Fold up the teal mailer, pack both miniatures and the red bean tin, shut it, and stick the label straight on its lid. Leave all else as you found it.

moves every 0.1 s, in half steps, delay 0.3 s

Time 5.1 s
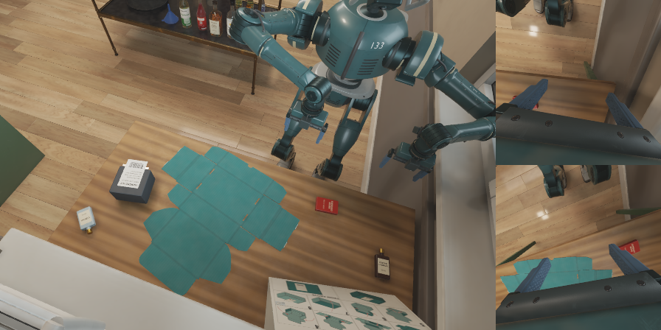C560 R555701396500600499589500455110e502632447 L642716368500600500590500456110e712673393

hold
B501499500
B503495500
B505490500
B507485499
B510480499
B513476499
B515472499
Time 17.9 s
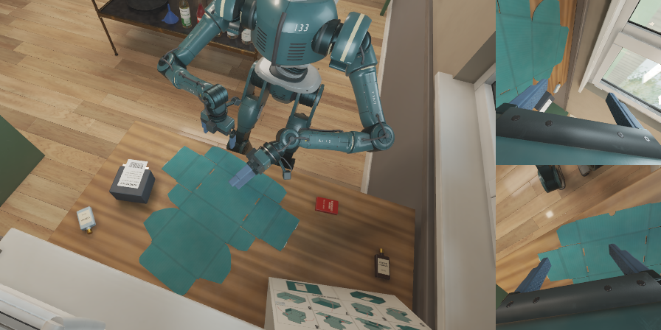C560 R480714399500600500582500443110e435681455 L497697340432544441494417445110e609680379

L553546535570440494500e486490492
L551538543564444490500e486494494
L547528547556448488500e486496494
L545520549548452487500e488494494
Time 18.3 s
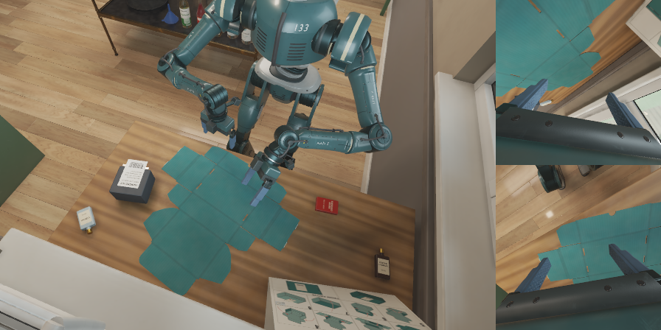C560 R480714399500600500582500443110e435682455 L507708342454573450526457413110e607679378

L543512549542458485500e490494496
L537506545536464483500e490494496
L533500539532468483500e490496496
L531498535526472485500e492496496
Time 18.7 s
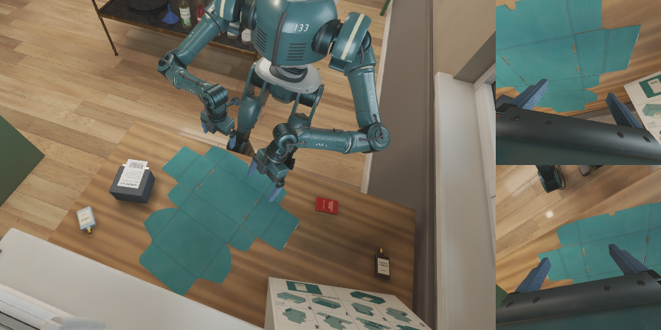C560 R480714399500600500582500443110e435682455 L518715352476593472558491419110e604678377

L525496529520478485500
L521496525516484488500
L515496518512488492500
L512496512508492494500
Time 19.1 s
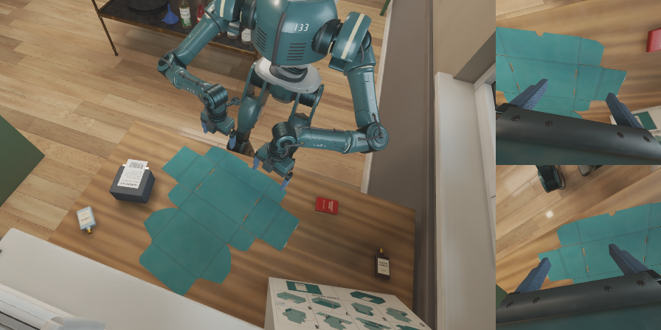C560 R480714399500600500582500443110e435682455 L526715361493599492577500436110e602677376

L506498506504496496500
hold
hold
R488518494500500502460e490492506 L478516493502500504460e492488494
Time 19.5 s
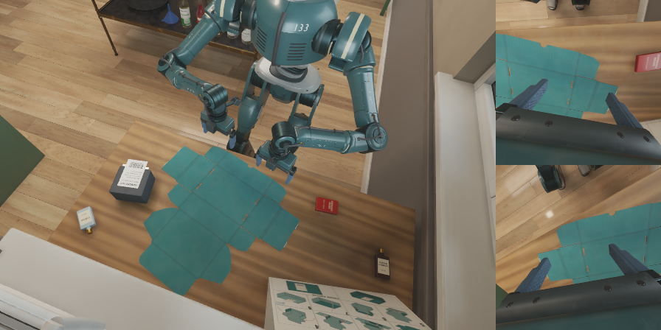C560 R480714399500600500582500443110e435682455 L529714365499600499582500443110e602677376

R474536491498500502460e482488513 L456534483502500510460e480490493
R466546487496500502460e483494519 L445540478502500512460e472504499
R468546487496500502460 L445540480502500512460e466516505
R470544489496500502460 L445540480504500512460e464516507
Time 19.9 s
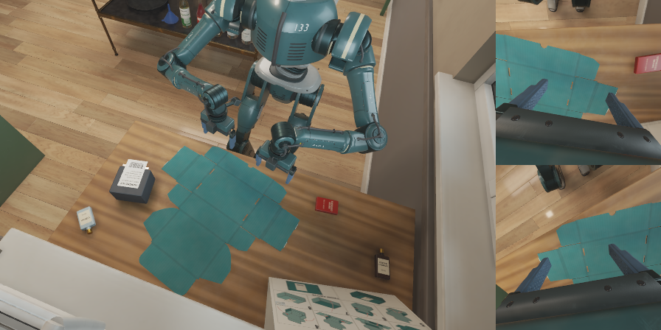C560 R478717398499600500582500443100e433680457 L526717364498600501582502443102e599676375

R470544489496498502460 L445542480502502512460e464516507
R468544487496498502460 L445540480502502512460e460522511
R468544487496500502460 L447538479502500512460e460522513
R468544489496500502460 L447540479502500512460
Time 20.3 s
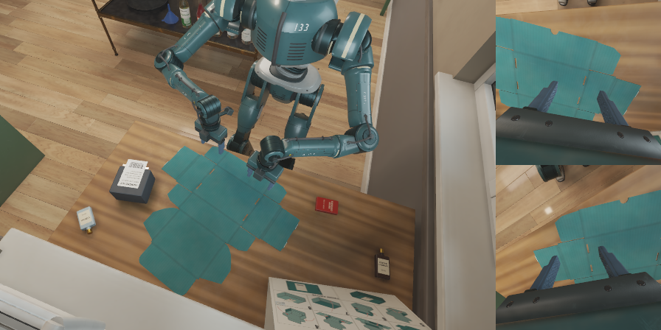C560 R472725396498600497582500443069e432681459 L516724360491600503582509443071e594678376

R470544489496500504460 L447540479502500512460
R472542489496500504467 L445538480502500512465
R474542489 L445538478502500512500
R478540491498500502500 L449538479502500512500
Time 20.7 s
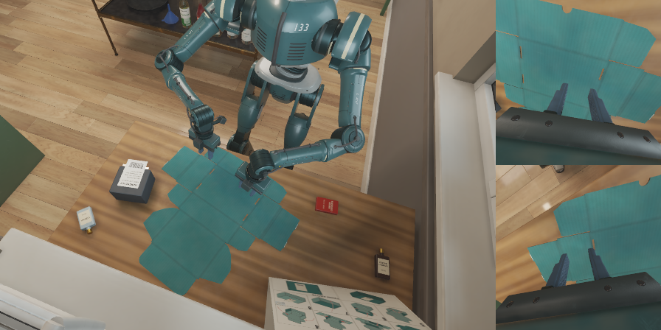C560 R464736393496600494583500444028e432683463 L503734355482598506580518443030e582683379

R484540492 L453538481502500510500
R490536496498500500500 L464542487500500508500
R496534500 L476542491500500506500
R502528504 L492540498
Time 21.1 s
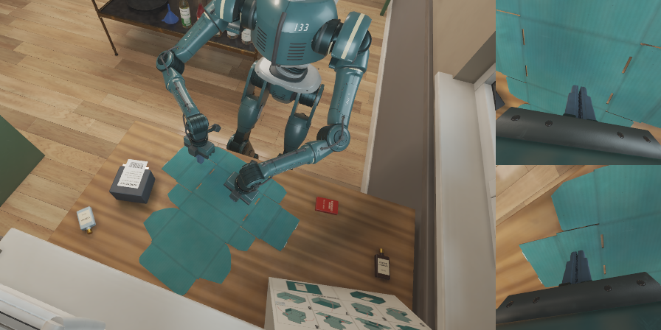C560 R459744391494600493583501444000e432685463 L493741351474596508578525443000e574684381

R504520508 L502530506
R506518516500498500500 L508518516500498500500
R507518526502496500500 L511516528500494498500
R507518536502494500500 L515514540502494498500
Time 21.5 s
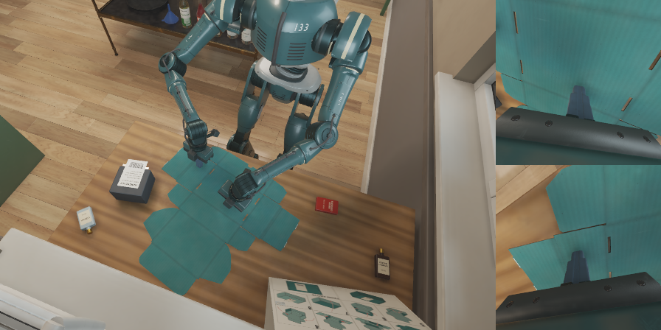C560 R458750390494599492583500444000e433687464 L488750349470595509577529443000e566685384

R505518544504492498500 L517514550502494498500
R503518546504492498500 L520516553504492498500
R503518548504492500500 L520516555504490498500
R505518548506492500500 L520516555504492496500
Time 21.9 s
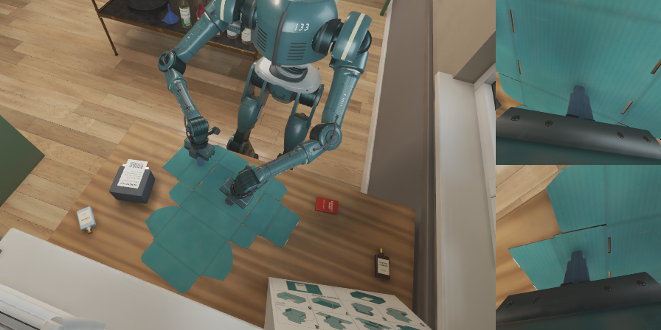C560 R459750393494599489584500446000e432688467 L489750353469595506579529445000e572688384

R503518544506492500500 L519516551504494496500e530514505
R503518540504492500500 L517518546504494498500
R503512534504494500500 L515516540504494498500
R501480520e488486506 L511520526
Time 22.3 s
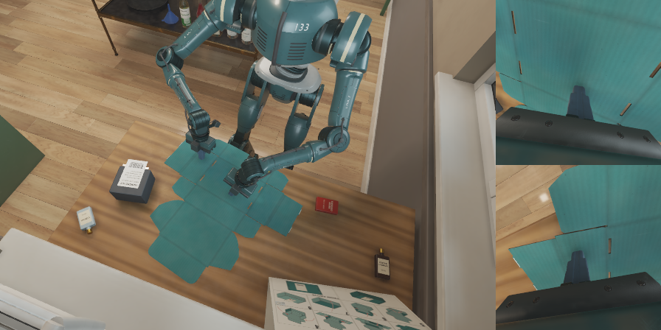C560 R460750401494599489587500451000e429687473 L492750362469595504582529450000e580692386

R502444504e486474492 L506524512
R522426499498500502500 L506528510
R546440511494500502500 L508532512
R563468522492500504500
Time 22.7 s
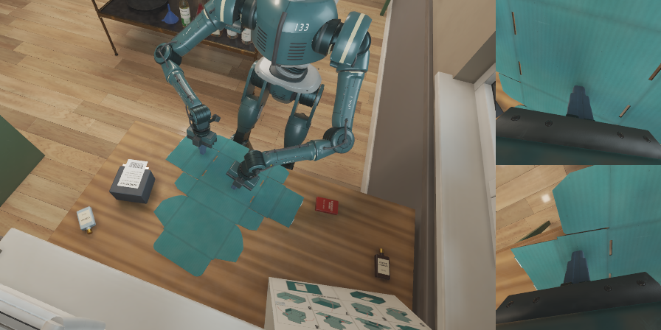C560 R460747407495599490589500455000e426684476 L494750368468595503583529453000e584694386

R573486528492500504500
R577496532492500504500
R577498532492500504500
R575498530492500504500
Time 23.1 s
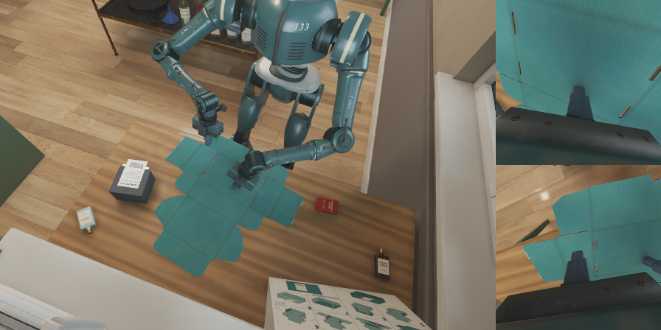C560 R469737409493599486589500455000e426684475 L494750368468595503583530454000e584694386

R575498530490500504500
R575498532490500504500e537530473
R571498530492500504500
R544498517
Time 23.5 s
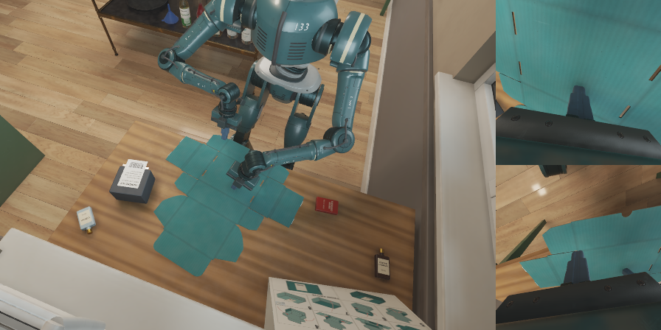C560 R487736417489597479589500455000e434692471 L494750368467595503583530454000e584694386

R514500506
hold
hold
hold
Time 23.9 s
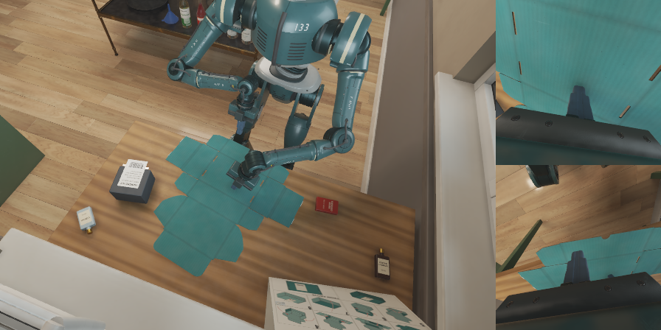C560 R499735422486596474589500454000e439696467 L494750368467594503583530454000e584694386

hold
R498502496
hold
hold
R500502498
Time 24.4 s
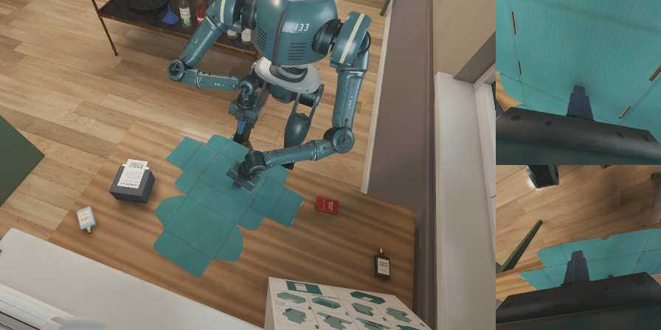C560 R499735422487596474589500455000e439696467 L494750368467594503583530454000e584694386

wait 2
R506534502498502500500
R512568502496504502500
R514582504496506502500
R512578502494506502500e518522515
